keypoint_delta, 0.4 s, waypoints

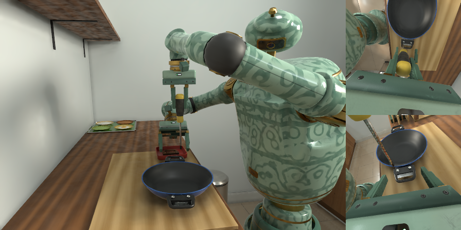R 2 287 821, 4 57 -82, -100 0 -5, 90. L 23 118 786, 1 100 2, -100 1 7, 29. Base. Camera 384, 0 19 98, 100 1 0

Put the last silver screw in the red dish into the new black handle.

R501516478495501500504501500 L498510496510500501490501502 B500500500
